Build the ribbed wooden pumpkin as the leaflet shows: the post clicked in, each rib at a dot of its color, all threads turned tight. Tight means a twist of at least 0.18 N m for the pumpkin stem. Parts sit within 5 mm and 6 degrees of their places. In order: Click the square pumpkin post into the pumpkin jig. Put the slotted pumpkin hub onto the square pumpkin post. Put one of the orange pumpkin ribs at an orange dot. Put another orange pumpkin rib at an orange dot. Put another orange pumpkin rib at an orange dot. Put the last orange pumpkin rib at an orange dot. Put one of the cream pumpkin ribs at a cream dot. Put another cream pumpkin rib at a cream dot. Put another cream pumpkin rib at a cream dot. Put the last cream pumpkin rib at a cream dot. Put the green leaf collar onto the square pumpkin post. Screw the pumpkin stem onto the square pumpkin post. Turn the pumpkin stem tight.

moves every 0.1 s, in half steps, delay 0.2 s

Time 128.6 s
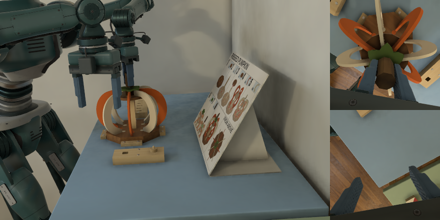C517 R459559457500600500595500468082e388513435 L467568555501600500524500403027e479500628

L501506497501610502500e503512501
L501506497501610502500
L501506497501610502500
L501506497501610502500e502506499
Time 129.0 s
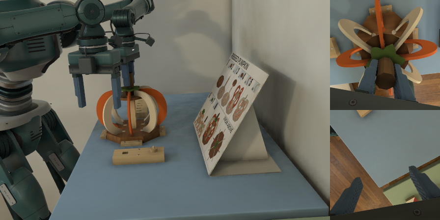C517 R458560457500600500595500468082e388513435 L467568556501600500448500415027e479503629

L501506497501610502500
L500506496501610502500
L498506496501610502500
L498506496500610500500
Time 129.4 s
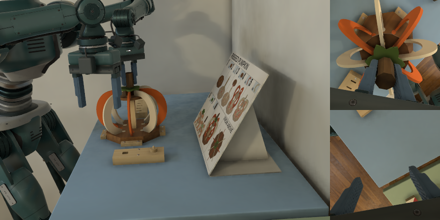C517 R458559457500600500595500468082e388513435 L467568556501600500403501478027e479504629

L498506496500610500500e502508499
L498506496501610502500
L498506496501610502500
L496504497500610500500
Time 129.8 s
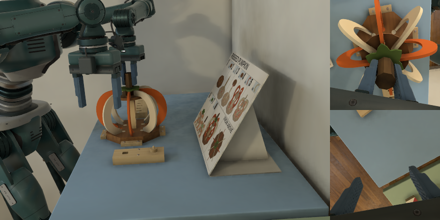C517 R459559457500600500595500468082e388513435 L468568556501600500416501553027e480506629

L497504499500612500500e501506497
L497504499500612500500
L497504499500610500500
L497504499502610499500
